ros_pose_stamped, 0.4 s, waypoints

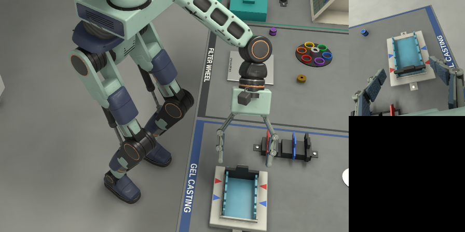R 634 -298 888, 29 -54 -79, -88 -48 0, 108. Base. Camera 914 -1009 1850, -39 56 -73, 82 57 0
pose: {position: {x: 0.6345, y: -0.2980, z: 0.8884}, orientation: {x: 0.814, y: -0.482, z: 0.279, w: 0.167}}
gripper: {position: 0.1081}
base: {forward: 0.0000, left: 0.0000, turn_left: 0.000}

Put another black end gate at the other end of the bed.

pose: {position: {x: 0.6601, y: -0.2523, z: 0.8956}, orientation: {x: 0.897, y: -0.298, z: 0.308, w: 0.106}}
